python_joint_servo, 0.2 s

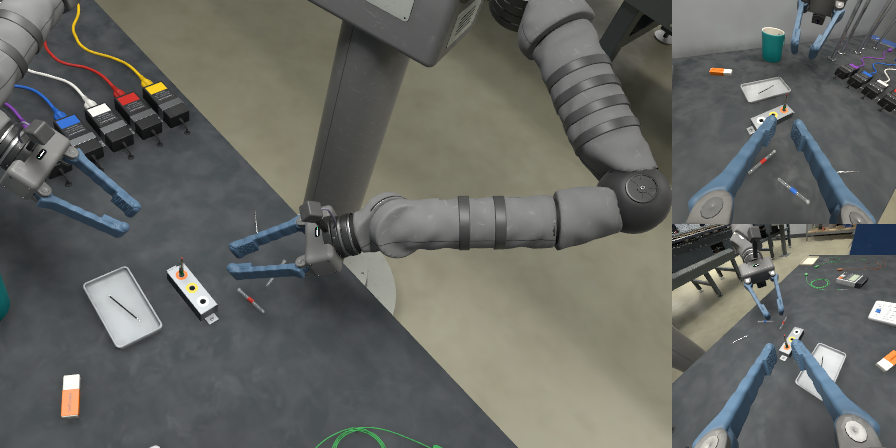R joints 76 21 -89 40 -66 102 -132, 624 -58 935, -30 82 -49, 94 34 -1, 24. L joints 65 58 -95 114 -140 15 -159, 541 98 881, 50 -71 -50, -82 -57 0, 24. Camera 1015 421 1732, -58 -23 -78, -55 82 17
right.servo_j([1.332, 0.362, -1.561, 0.698, -1.146, 1.775, -2.309])
right.gripper.move(0.024)
left.servo_j([1.129, 1.007, -1.654, 1.991, -2.439, 0.268, -2.783])
left.gripper.move(0.024)

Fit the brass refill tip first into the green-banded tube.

finish()
